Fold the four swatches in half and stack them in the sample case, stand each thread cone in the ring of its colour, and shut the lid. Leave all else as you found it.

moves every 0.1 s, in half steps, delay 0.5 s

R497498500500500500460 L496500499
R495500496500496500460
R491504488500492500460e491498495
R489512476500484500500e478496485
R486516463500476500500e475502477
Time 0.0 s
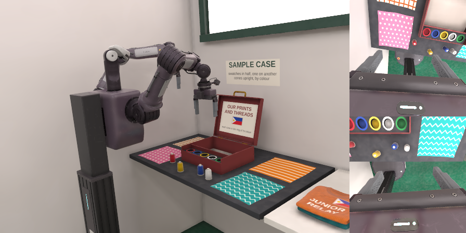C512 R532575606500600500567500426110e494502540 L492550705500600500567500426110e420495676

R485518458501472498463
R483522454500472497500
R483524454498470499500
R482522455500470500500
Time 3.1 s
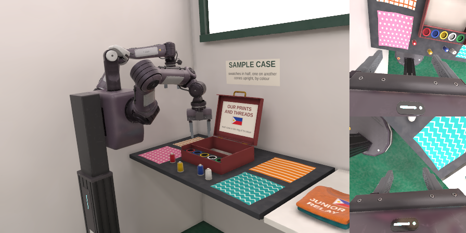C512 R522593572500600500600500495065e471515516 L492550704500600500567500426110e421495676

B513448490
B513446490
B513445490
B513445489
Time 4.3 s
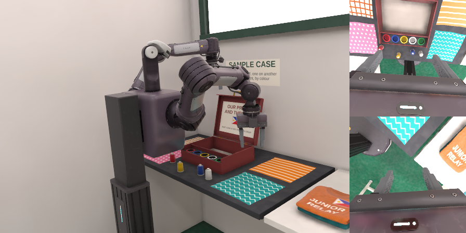C512 R572593523500600501599500487065e517515472 L554550658500600500561501421110e480494636

hold
hold
R496498502
hold
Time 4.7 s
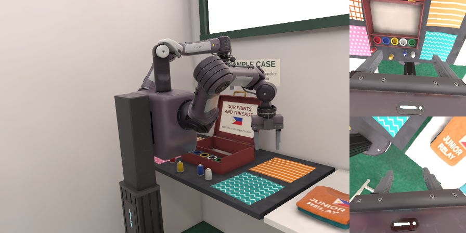C512 R580593515500600501599500485065e523514465 L564550649500600500560500420110e489494629

hold
hold
hold
hold
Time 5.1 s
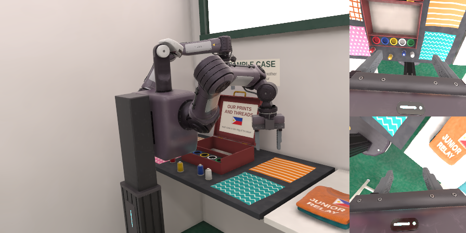C512 R580593515500600500599500485065e525514463 L564550649500600500559500420110e491494628

hold
hold
hold
R499502502503500500500
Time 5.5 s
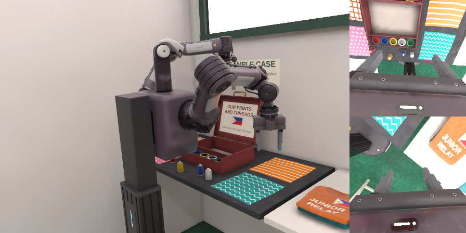C512 R581593514500600501599500485065e525514463 L565550648500600500559500420110e491495627

R498506506507500501500
R498512509509500502500e512524484
R499516512513500503500e518534481
R501520518516500505500e520540475
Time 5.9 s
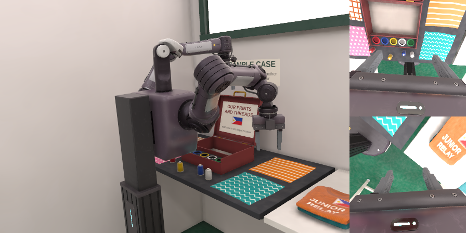C512 R581593514500600500599500485065e525514463 L565550649500600500559500420110e491495628

R500524526518500504500e524546476
R498530532519498505500e527554475
R497532539522496507500e533562475
R497534546523494506500e538568481
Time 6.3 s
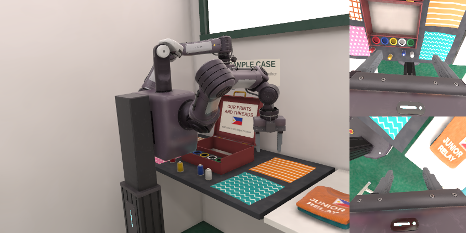C512 R581596516499600508599503485065e526519460 L565550649500600500559500420110e491495627

R495534555523492506500e544572486
R493534563522488507500e555570495
R491534569519484508500e563566501
R487532574516482505500e567564509
